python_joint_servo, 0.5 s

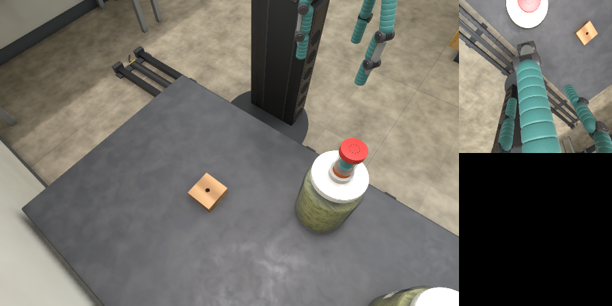R joints -15 -49 23 83 -26 85 -51, 395 385 362, 5 3 -100, 100 -1 5, 100. Torso joints 806. Camera 772 501 675, -37 -37 -85, -64 77 -6
arm.servo_j([-0.255, -0.849, 0.398, 1.441, -0.462, 1.492, -0.884])
arm.gripper.move(0.100)
torso.move(0.806)

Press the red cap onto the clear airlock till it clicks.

arm.servo_j([-0.247, -0.862, 0.381, 1.468, -0.459, 1.493, -0.879])
